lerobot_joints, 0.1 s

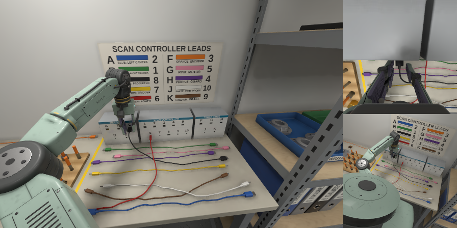R joints -54 106 78 78 -102 -102 -27, 791 134 111, 4 0 -100, 0 -100 0, 30. Torso joints 598. Base. Camera 246 -10 491, 86 -10 -49, -11 -99 0
{"j1.pos": -54.1, "j2.pos": 105.6, "j3.pos": 78.0, "j4.pos": 77.5, "j5.pos": -102.0, "j6.pos": -102.4, "j7.pos": -26.6, "grip.pos": 25, "t1.pos": 597.6, "forward.pos": 0.0, "left.pos": 0.0, "turn_left.pos": 0.0}

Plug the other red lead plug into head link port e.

{"j1.pos": -55.0, "j2.pos": 106.6, "j3.pos": 76.7, "j4.pos": 78.1, "j5.pos": -102.9, "j6.pos": -103.7, "j7.pos": -27.3, "grip.pos": 25, "t1.pos": 597.6, "forward.pos": 0.1, "left.pos": 0.0, "turn_left.pos": 0.0}
